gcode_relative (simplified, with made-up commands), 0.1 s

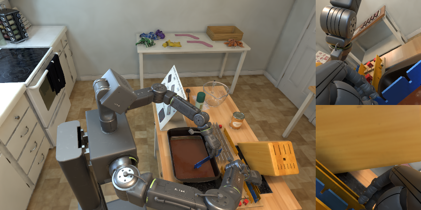R 679 -256 973, 20 -4 -98, 95 -23 21, 5, tips 12 31 104, 20 49 105, 5 48 105, -8 34 56, -18 33 50. L 544 -77 1019, 3 -21 -98, -23 95 -21, 0, tips 13 -35 103, 20 -44 105, 6 -44 105, -9 -36 47, -19 -35 43. Base. Camera 41 -575 1894, 27 72 -64, 94 -33 3

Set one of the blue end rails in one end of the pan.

T1 G91 G1 X0.0 Y0.0 Z0.0 A0.0 B0.0 C0.0 S5.1
T2 G91 G1 X-12.9 Y-7.2 Z0.3 A-0.2 B-0.1 C-4.0 S0.0
